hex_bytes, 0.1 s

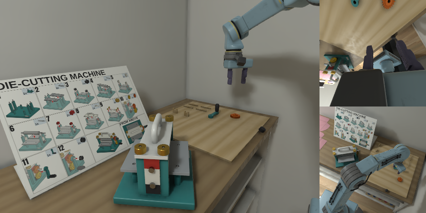R 288 146 736, 1 100 -3, 99 0 17, 49. Base. Camera 336, -1 32 95, 100 3 0

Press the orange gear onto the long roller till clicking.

80C81F7EF8068167A4510800800800
